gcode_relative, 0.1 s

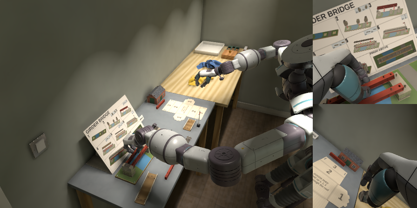R 609 -499 1023, 30 -16 -94, 94 -12 32, 14, tips 21 41 153, 30 75 154, 5 75 154. L 904 217 934, -5 -22 -97, -98 20 0, 8, tips 22 -42 152, 30 -70 154, 5 -70 154. Camera 504 1187 1939, 22 -81 -55, -97 -25 -2

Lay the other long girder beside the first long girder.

T2 G91 G1 X0.0 Y0.0 Z0.0 A0.0 B0.0 C0.0 S0.0
